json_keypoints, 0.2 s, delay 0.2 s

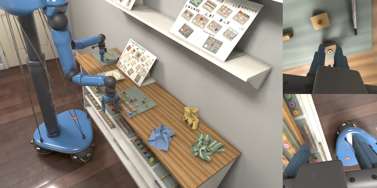R 340 -475 903, 0 0 -100, -98 -21 0, 88. L 428 345 837, 0 0 -100, -18 -98 0, 22. Base. Camera 119 -1501 1862, 31 73 -61, 94 -32 10
{"right": {"points": [339.6, -474.3, 1023.2, 392.3, -463.1, 903.2, 286.8, -486.2, 903.3]}, "left": {"points": [428.4, 345.4, 957.0, 424.4, 324.8, 837.0, 431.9, 365.9, 837.0]}, "base": [0.0, 0.0, 0.000]}

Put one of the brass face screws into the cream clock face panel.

{"right": {"points": [339.6, -474.2, 1023.3, 392.4, -463.0, 903.3, 286.9, -486.2, 903.3]}, "left": {"points": [428.3, 345.2, 956.8, 426.2, 335.4, 836.9, 429.8, 355.1, 836.8]}, "base": [0.0, -0.1, -0.001]}
